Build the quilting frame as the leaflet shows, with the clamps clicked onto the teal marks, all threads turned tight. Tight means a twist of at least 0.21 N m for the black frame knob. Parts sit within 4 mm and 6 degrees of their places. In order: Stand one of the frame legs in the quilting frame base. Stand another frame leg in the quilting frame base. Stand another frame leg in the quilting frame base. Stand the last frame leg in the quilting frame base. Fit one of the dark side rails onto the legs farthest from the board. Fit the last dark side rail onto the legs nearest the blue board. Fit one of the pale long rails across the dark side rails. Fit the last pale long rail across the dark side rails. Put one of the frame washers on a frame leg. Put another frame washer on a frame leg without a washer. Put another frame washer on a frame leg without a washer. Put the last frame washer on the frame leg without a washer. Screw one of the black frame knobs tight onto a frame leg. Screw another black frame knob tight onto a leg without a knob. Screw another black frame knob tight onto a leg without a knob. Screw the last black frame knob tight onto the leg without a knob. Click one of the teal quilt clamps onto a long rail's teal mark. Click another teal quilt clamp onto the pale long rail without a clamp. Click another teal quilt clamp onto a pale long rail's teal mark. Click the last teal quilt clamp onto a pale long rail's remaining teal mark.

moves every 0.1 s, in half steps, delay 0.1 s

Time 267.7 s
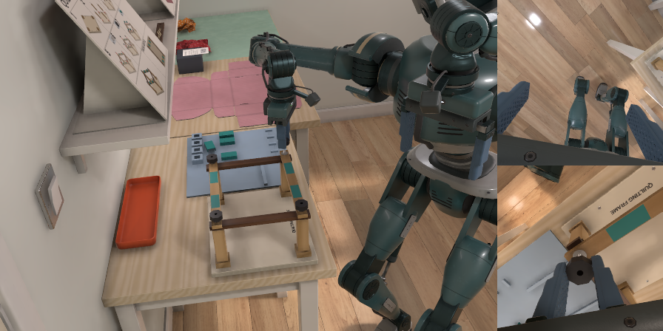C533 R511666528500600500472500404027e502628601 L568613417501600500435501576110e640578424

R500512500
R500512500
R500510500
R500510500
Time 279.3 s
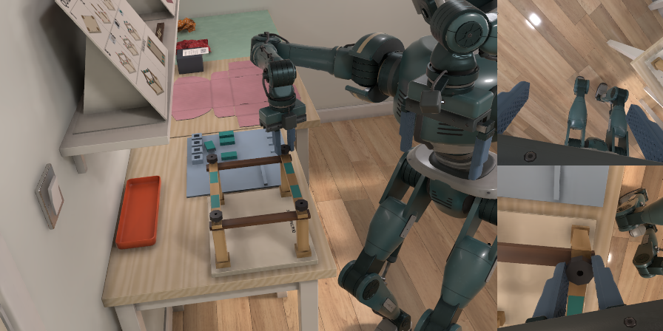C533 R511671528500600500590500543030e502628602 L568613417501600500435501576110e640578424

hold
R501500502500494500500
R500500500500474500500
R500500500500448500500
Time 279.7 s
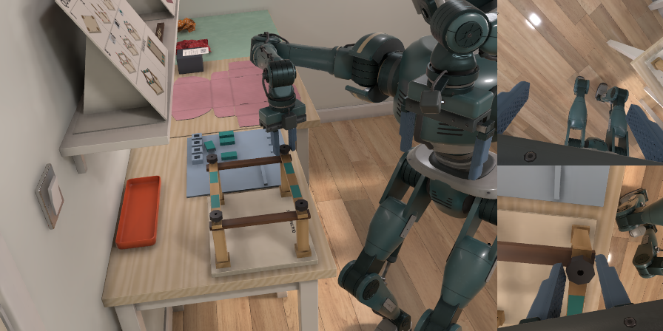C533 R511671528500600500590500545035e502628602 L568613417501600500435501576110e640578424

R500500500500420500500
R500500500500400500500e501494502
R500500500500392500500
R500500500500390500500
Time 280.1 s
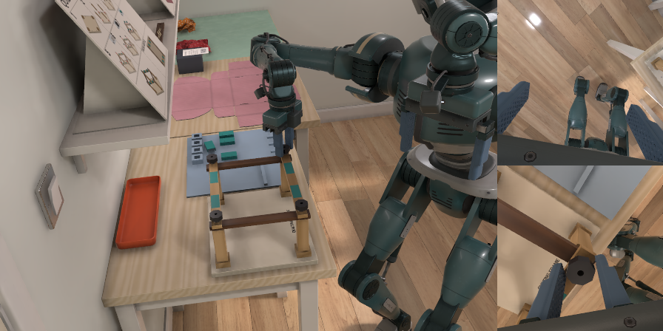C533 R511671528500600500542500591035e502627602 L568613417501600500435501576110e640578424

R500502500500390500500
R500500500500390500500
R500500500500392500500
R500500500500392500500
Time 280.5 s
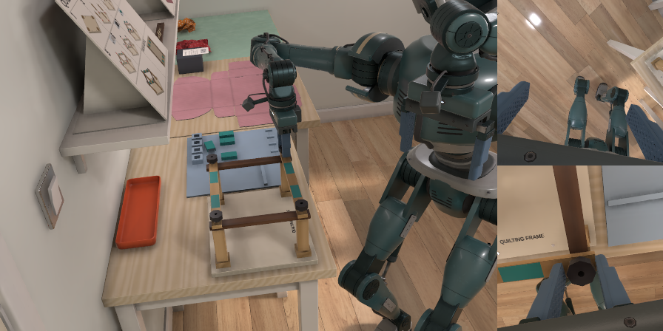C533 R511671528500600499461501592035e502629602 L568613417501600500435501576110e640578424

R500500500500390500500
R500500500500390500500e501498502
R500500500500390500500
R500500500500390500500
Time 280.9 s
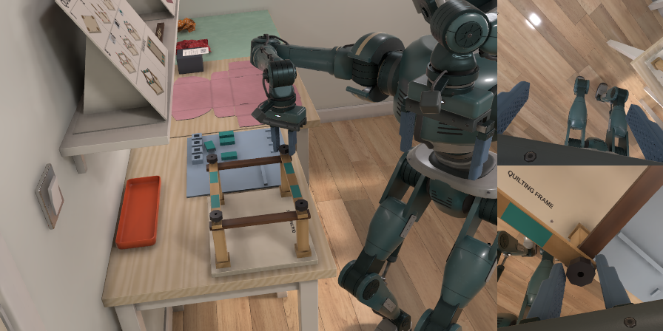C533 R511671528500600499405500532035e502629602 L568613417501600500435501576110e640578424

R500500500500392500500
R500500500500392500500
R500500500500390500500e502496499
R500500500500390500500
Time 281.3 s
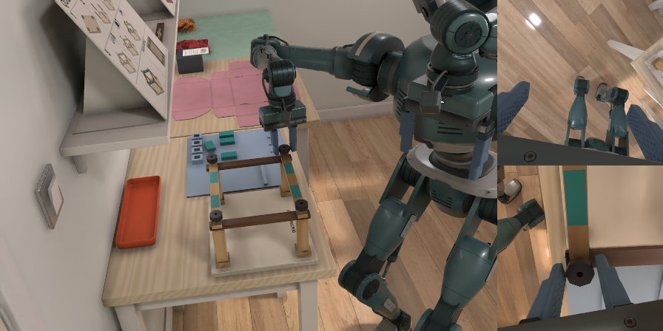C533 R512671528501600499408500461035e502630602 L568613417501600500435501576110e640578424

R500498500500392500500
R500500500500392500500
R500500500498390501500
R500500500498390501500
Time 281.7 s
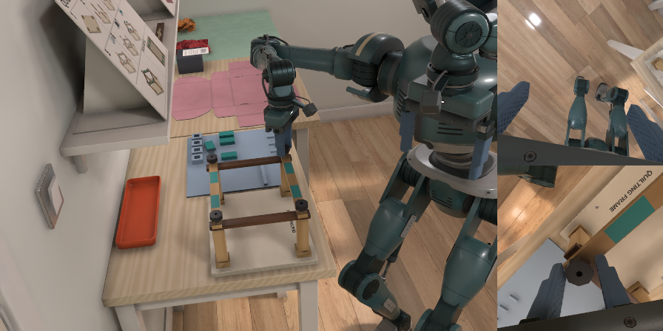C533 R511671528501600499467500406035e502630602 L568613417501600500435501576110e640578424

R500500500501392502500e500498500
R500500500501392502500
R500500500500390500500
R500500500500394500500
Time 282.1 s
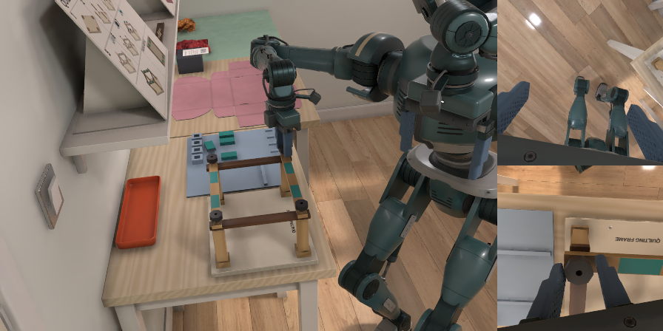C533 R512671528500600499557499418035e502630602 L568613417501600500435501576110e640578424

R500500500500410500500
R500500500500434500500
R500500500500464500500
R500500500500488500500
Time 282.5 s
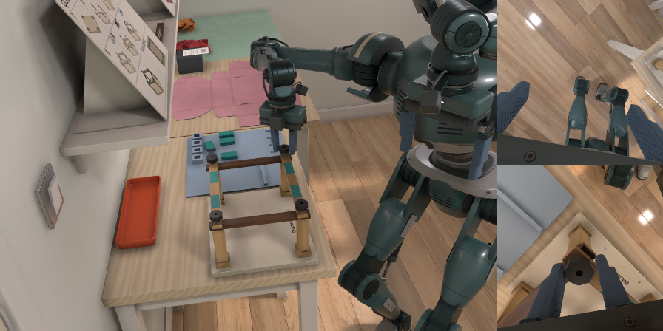C533 R512671528500600499592499462035e502631602 L568613417501600500435501576110e640578424

hold
hold
R500500500500500500465
hold
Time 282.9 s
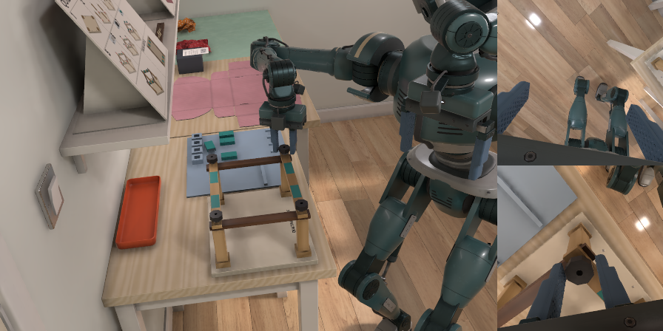C533 R512671528500600499594500467031e502631601 L568613417501600500435501576110e640578424

hold
hold
R500500500500516500500
R500500500500540500500e502492504 Le501500502
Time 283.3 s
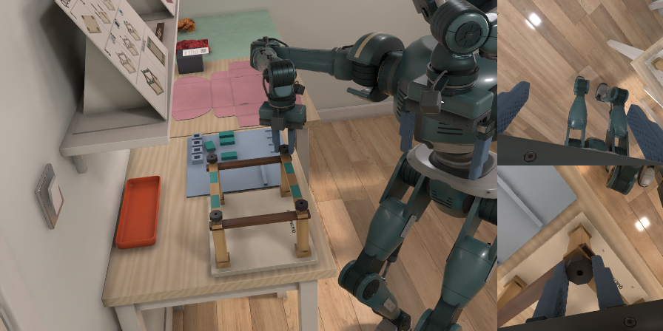C533 R512671528500600499594500466027e502631601 L568613417501600500435501576110e640578424

R500500500500566500500
R500500500500592500500
R500500500500606500500
R500500500500608500500
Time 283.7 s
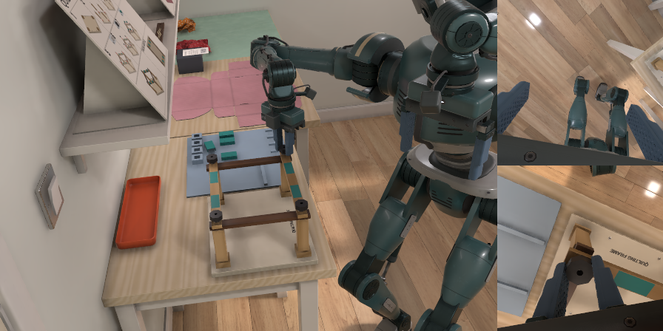C533 R511671528500600499551499414027e502630602 L568613417501600500435501576110e640578424

R500500500500608500500
R500500500500610500500
R502500499500610500500e502494504
R502500499500610500500
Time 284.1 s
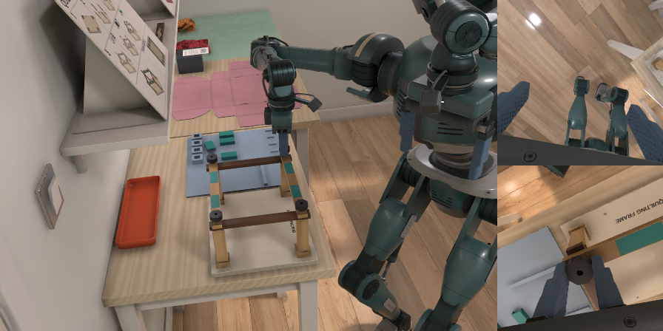C533 R511671528500600499481499402027e502631602 L568613417501600500435501576110e640578424

R502500499499610498500
R500500500499608498500
R499500498499608498500
R501500497499610498500e502492499
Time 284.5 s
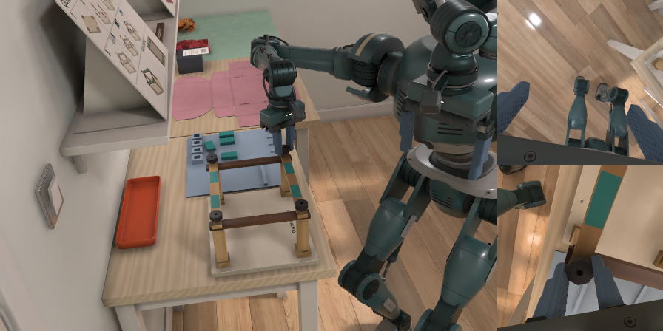C533 R511671528500600499410500457027e502630602 L568613417501600500435501576110e640578424

R501500497500610500500
R502500499500610500500
R500500500499610498500
R500500500497610499500
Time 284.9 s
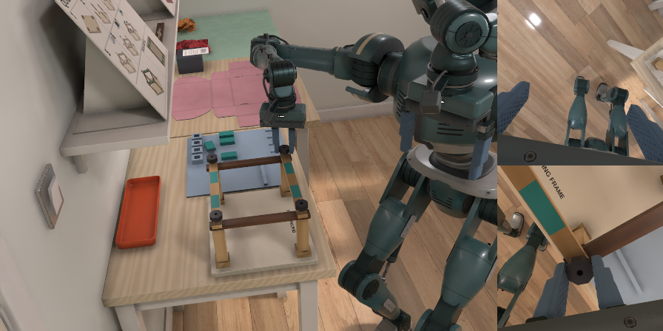C533 R512671528500600500404500529027e502629602 L568613417501600500435501576110e640578424

R500500500498610501500
R499502498500608500500e500496500
R499502498499608498500
R499502498498610501500
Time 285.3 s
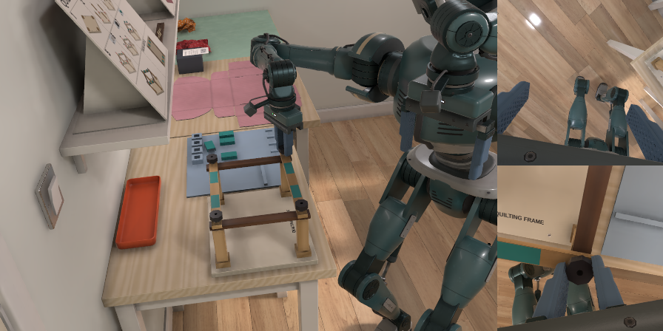C533 R511671528500600500457500590027e502629602 L568613417501600500435501576110e640578424

R500502500498610501500
R500502500498610501500e503496505
R500502500500594500500
R499502498500564500500
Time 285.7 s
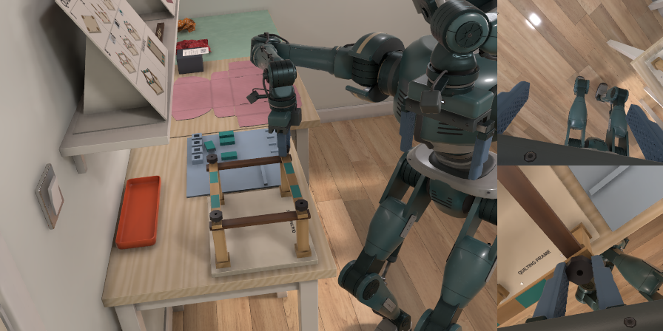C533 R512671528500600500537500593027e502628602 L568613417501600500435501576110e640578424

R499500498500542500500
R500500500498536501500
R500502500498536501500
R500502500500536500500
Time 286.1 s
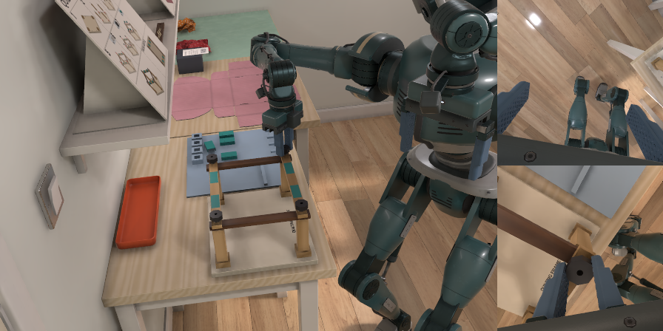C533 R512671528500600500567500575027e502628602 L568613417501600500435501576110e640578424

R500502500500542500500
R500500500500552500500
R500500500500544500500
R500500500500522500500
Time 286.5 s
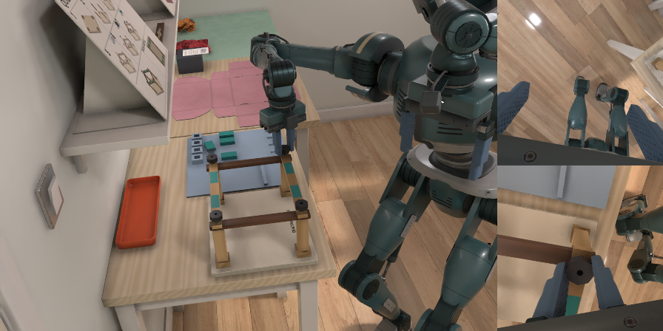C533 R512671528500600500588500548027e502628602 L568613417501600500435501576110e640578424

hold
hold
R500500500500500500510
R500500500500500500508
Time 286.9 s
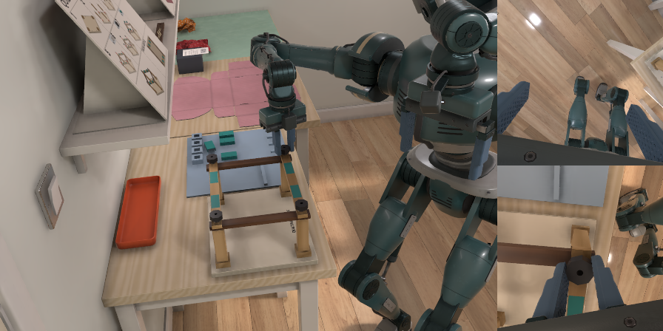C533 R512671528500600500590500543028e502628602 L568613417501600500435501576110e640578424

hold
hold
R500500500500494500500
R500500500500474500500
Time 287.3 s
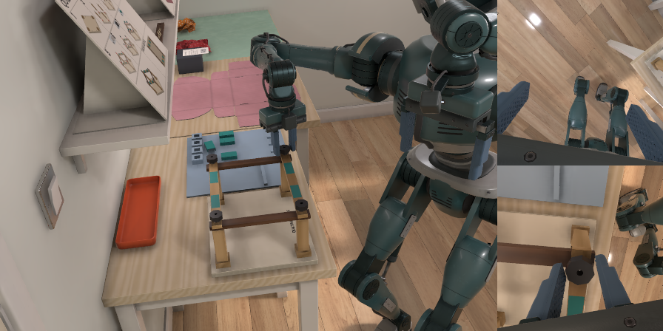C533 R512671528500600500590500543035e502628602 L568613417501600500435501576110e640578424

R500500500500448500500e502492504
R500500500500420500500
R500500500500400500500
R500500500500392500500
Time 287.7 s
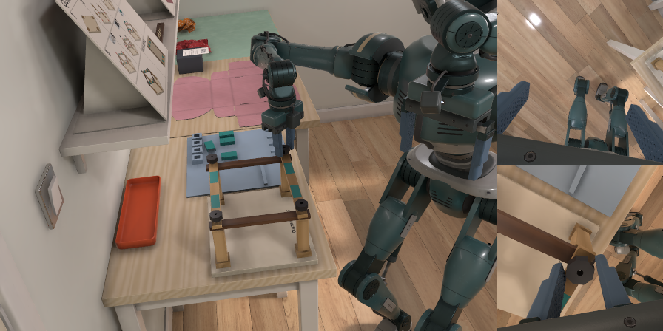C533 R512671528500600500560500580035e502627602 L568613417501600500435501576110e640578424

R500500500500392500500
R500500500500392500500
R500500500500390500500
R500500500500390500500
